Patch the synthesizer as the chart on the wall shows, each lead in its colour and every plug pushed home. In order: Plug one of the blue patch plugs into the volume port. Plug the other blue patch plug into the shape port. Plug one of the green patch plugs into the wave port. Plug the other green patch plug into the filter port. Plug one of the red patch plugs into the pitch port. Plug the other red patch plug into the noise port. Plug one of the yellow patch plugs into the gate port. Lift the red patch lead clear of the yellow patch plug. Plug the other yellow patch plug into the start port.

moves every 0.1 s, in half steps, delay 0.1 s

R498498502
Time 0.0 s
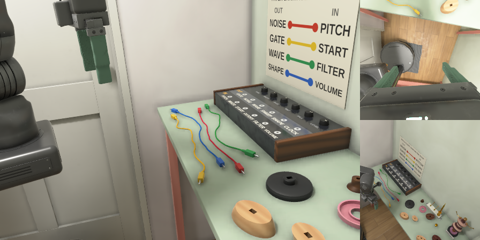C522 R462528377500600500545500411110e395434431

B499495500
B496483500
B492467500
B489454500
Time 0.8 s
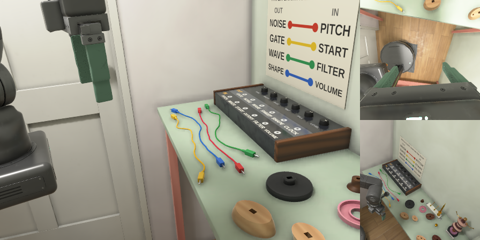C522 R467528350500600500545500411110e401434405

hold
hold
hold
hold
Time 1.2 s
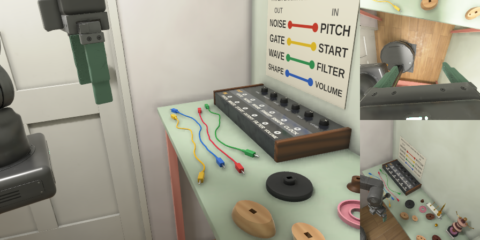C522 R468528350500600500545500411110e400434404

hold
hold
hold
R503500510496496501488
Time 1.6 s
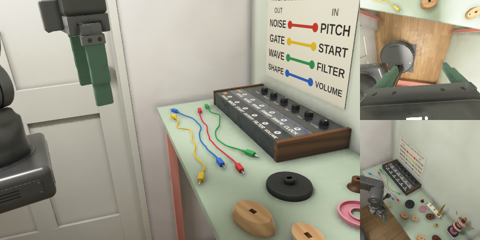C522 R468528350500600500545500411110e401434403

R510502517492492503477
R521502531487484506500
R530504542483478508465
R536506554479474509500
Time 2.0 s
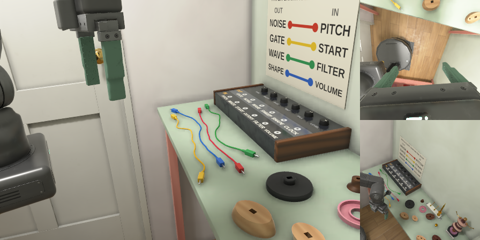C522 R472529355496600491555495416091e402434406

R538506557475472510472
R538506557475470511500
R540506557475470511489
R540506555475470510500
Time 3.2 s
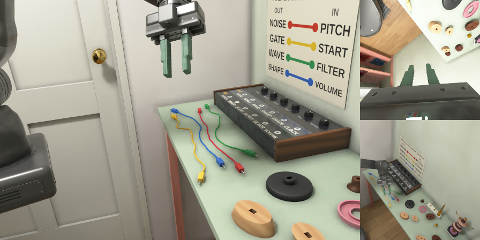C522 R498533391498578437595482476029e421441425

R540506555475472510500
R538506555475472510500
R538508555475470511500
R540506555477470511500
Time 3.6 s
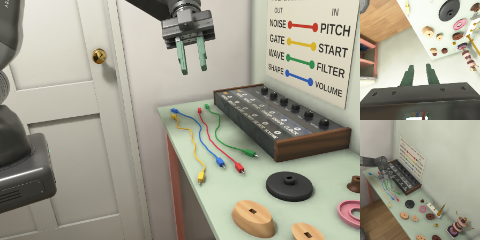C522 R506535402506567426599487496029e427444431

R538506553477470509500
R535504550477472509500
R531506546479476509500
R523504533485482506500
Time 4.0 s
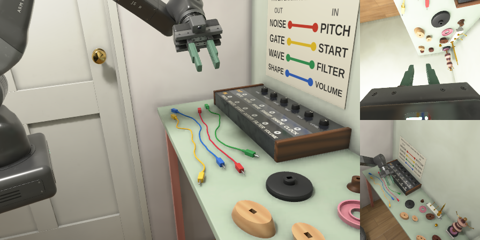C522 R514536413518554418598496519029e433449439

R515502520490488503500
R505500507
hold
hold
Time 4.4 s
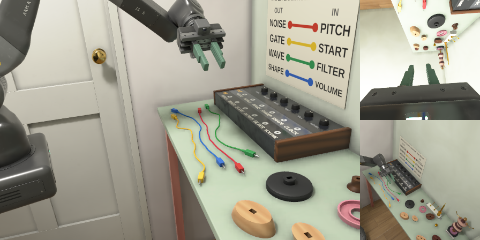C522 R517537417523550416597500526029e436452443

R498498500
hold
R498498500
R496496499
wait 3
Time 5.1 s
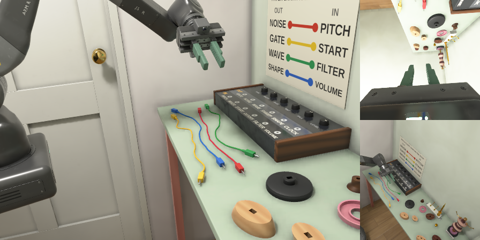C522 R517537417523550416597500526029e435452443

R498500500
R498504500
R498514500e500516500
R498524500e500528500
R498534498e500538500
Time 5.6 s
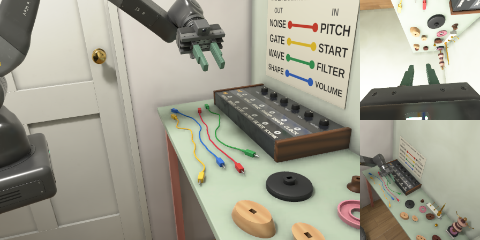C522 R517539417523550416597500526029e436455443

R498540498e502542500
R498552498e504548501
R498550500e504548501
R498546500e502546502
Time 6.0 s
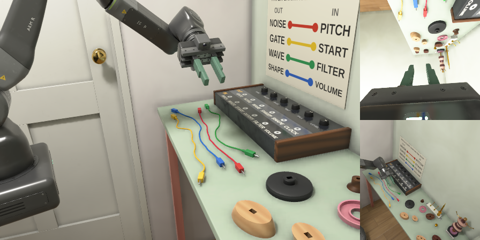C522 R517547417523550416597500526029e436462443

R498542500e500544500
R498542498e500544500
R498542498e500544500
R498542500e500544500
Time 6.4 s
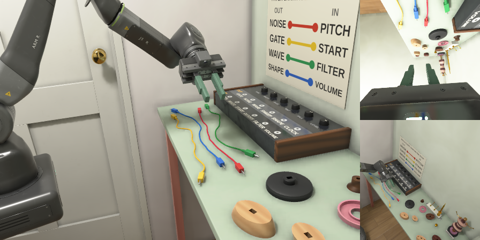C522 R517558417523550416597500526029e436474443

R498542500e502544500
R500540500e500542500
R500540498e500542500
R498542498e500542500
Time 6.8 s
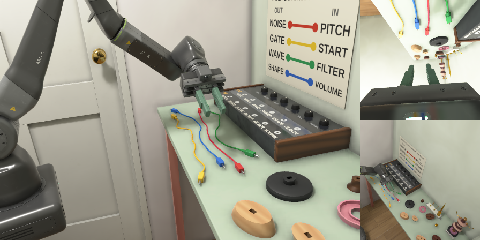C522 R517568417523550416597500526029e436483443

R498540500e500542500
R498540500e500542500
R498540500e500542500
R498540500e500542500
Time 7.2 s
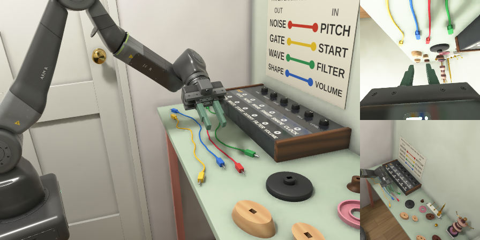C522 R517576417523550416597500526029e436490444

R498538500e500542500
R498538498e500542500
R498538498e500540498
R498532500e498538498
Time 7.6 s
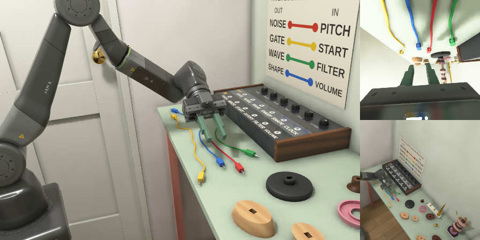C522 R517585417523550416597500526029e436501443

R498522500e496532499
R498512500e496518499
hold
hold
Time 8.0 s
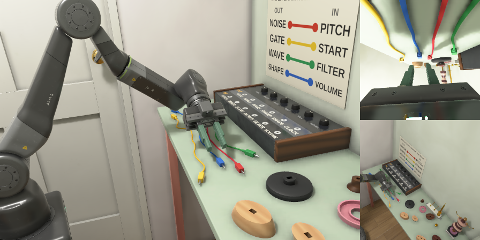C522 R517590417523550416597500526029e435505443

hold
R500500498
hold
R499504496500500500495
R501512492500498500500
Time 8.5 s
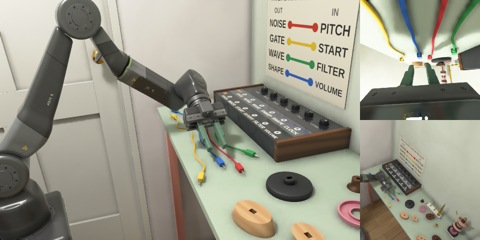C522 R517590417523550416597500526029e436505443

R504522485
R505530481
R504530483
R502522488
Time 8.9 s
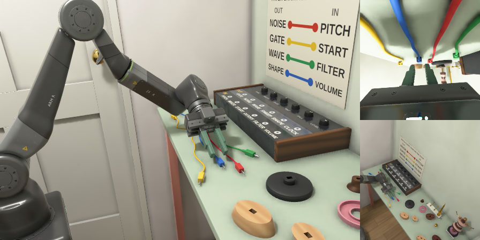C522 R518595414523550416596500527024e439507442

R501512492
hold
hold
R498498500500500500476
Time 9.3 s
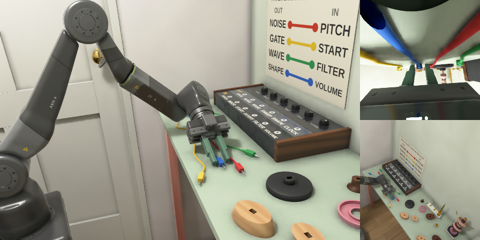C522 R519597412523550416596500527024e440508442

hold
hold
hold
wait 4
R498494500502500500500
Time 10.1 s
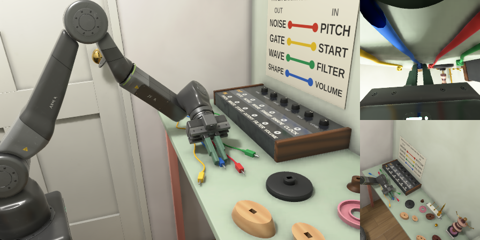C522 R519597412523550416596500527012e440508442

R500490502504502499500
R504482501507506495500
R506478501513512492500
R508472503519516489500
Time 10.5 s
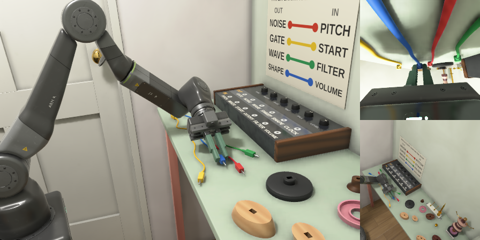C522 R519595413522553418597497524012e439507442

R513470504522520487500
R515470506526522484500
R517472506528524482500
R519474507528524482500
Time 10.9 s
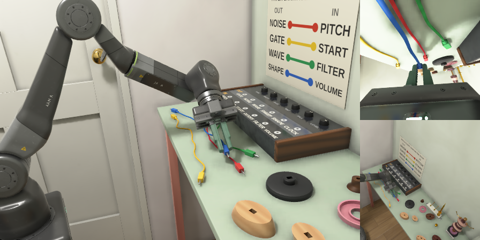C522 R523588414515566427598482504012e437505439

R521476507528522484500
R521478507528522484500
R521478507528524482500
R523480509528524482500
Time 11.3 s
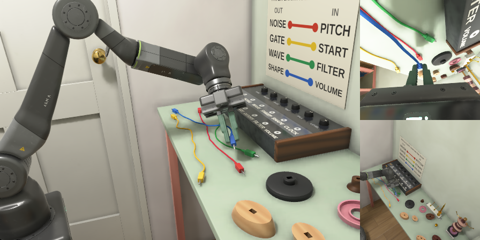C522 R528584416513579439594472483012e437504436

R523480509528522484500
R525480509528522484500
R526480511528524482500
R523482509528524482500
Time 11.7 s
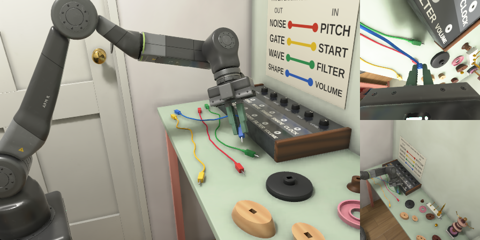C522 R533580418514588455586466461012e438504434

R523482509528524484500
R526484511528522484500
R528486510526522482500
R525484509528524482500
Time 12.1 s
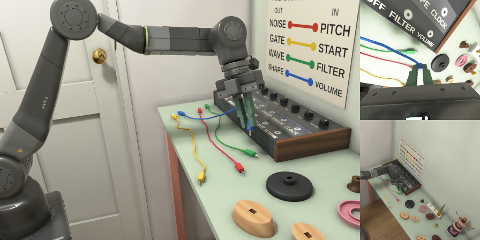C522 R538577420518593469575467443012e438504432

R526484511528524484500
R528486510528522484500
R528490510528522482500
R528490510528524482500
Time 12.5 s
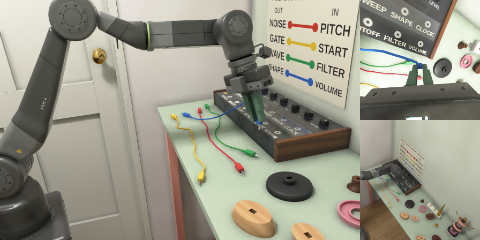C522 R545575422525596484559472425012e439504429

R528492510528524482500
R528496510528522484500
R526500511528522484500
R525508509528524482500
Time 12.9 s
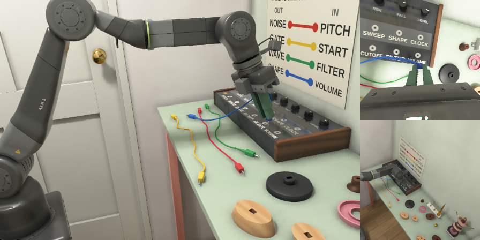C522 R552574424536593500540485410012e439504426

R521514509526522482500
R517516508522518485500
R513514506519516489500
R509510505513510492500
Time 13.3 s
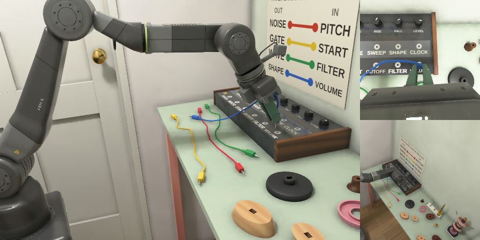C522 R556577426546588509527496404012e439504425

R505506503507506495500
R500502500
hold
R498498500
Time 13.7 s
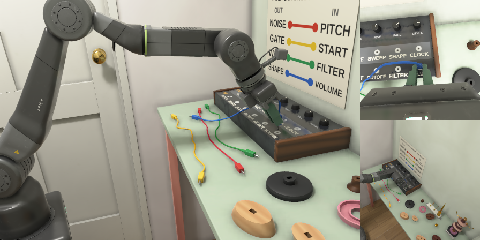C522 R557579426549587511523500403012e439504424

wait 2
R496502501
R496506501
R498510502
R498510502
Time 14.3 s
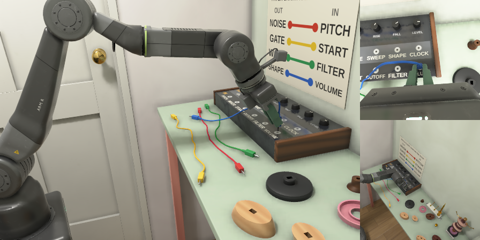C522 R557580426549587511523500403012e439504424

R498510500
R496510501
R498514500
R498514500
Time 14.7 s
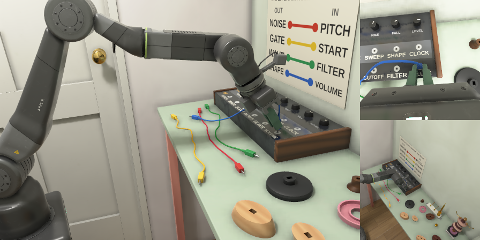C522 R557582426549586511523500403012e439504424

R498516500
R498516500
R500520500
R500522500499500504500
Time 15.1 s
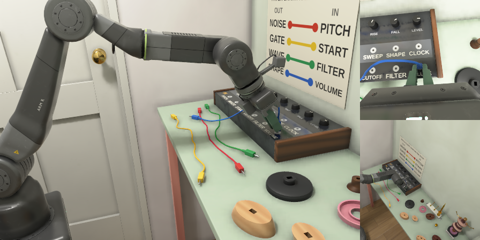C522 R557583426550586511523500403012e440504424

R500526500
R500528500
R500524500501500504500
hold
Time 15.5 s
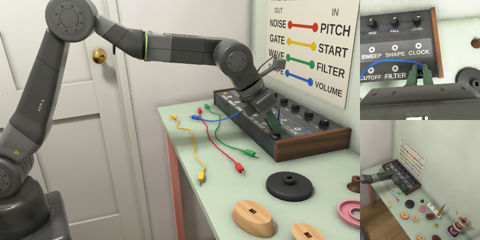C522 R557584426550586512523500403012e440505424

hold
R500508500
R498498500498500502500
R498494500
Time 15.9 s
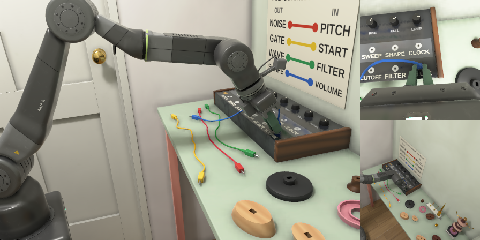C522 R557584426549587512523500403012e440505424

hold
hold
R498498500500500498510
R498500500
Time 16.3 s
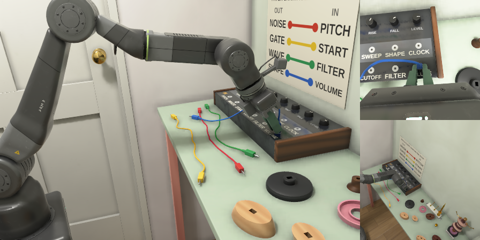C522 R557584426548587511523500403012e440505424

hold
hold
hold
R498498500
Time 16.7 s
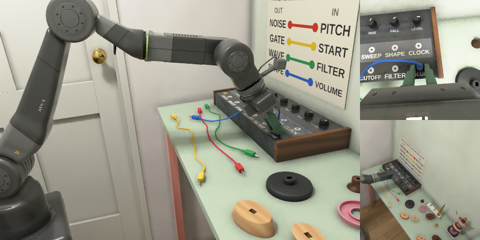C522 R557584426549586511523500403022e440504424

R498496500
R496494501
R494492499
R492488499
R486480498500500502500
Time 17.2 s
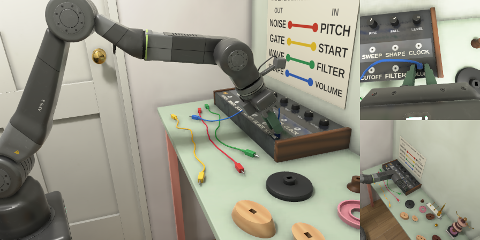C522 R557584426549586511523500403022e439504424

R477470497501502504500
R469462498503506508500
R460460502504510514503
R454466515505514523500
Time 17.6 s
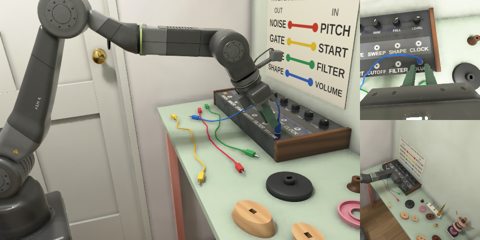C522 R551577426545588511520502402022e434501424

R450476529506516529500
R450490545507518533500
R452498559509520533500
R454504565509520533500
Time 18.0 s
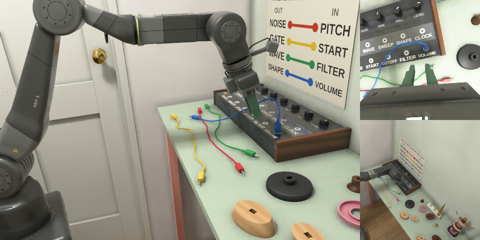C522 R543573431530595511508509401025e434501426

R455508567509520533500
R457508569509520535500
R459508568509520535500
R461510568509520533500
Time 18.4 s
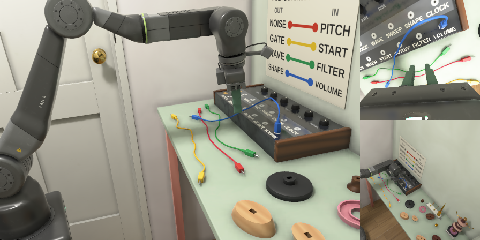C522 R532575447504599514488515402025e438505432

R461510568509520533500
R461510568509520533500
R461512568509520535500
R459514568509520535500
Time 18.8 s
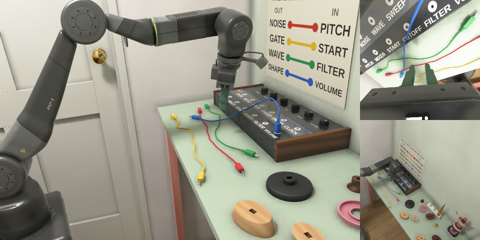C522 R524577462483596521470515406025e443509437

R461516568509520533500
R461518566509520533500
R462522564509520533500
R462526564509520533500
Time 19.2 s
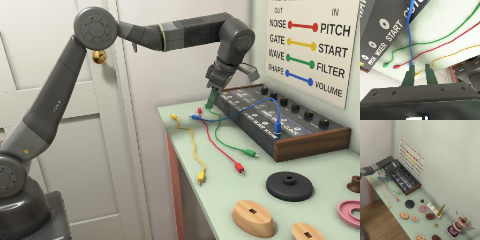C522 R516581476463588531453511413025e447514442

R464530560509520533500
R467530555510518531500
R472528546508516525500
R480520533504512518500
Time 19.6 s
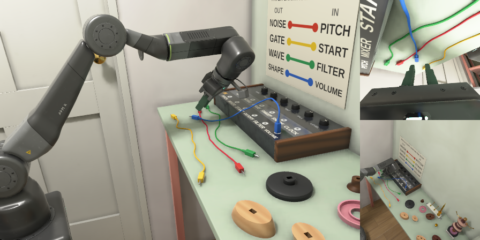C522 R510587487450577540441504420025e450517444

R487512520504508512500
R493506509
hold
R500498500500500500500
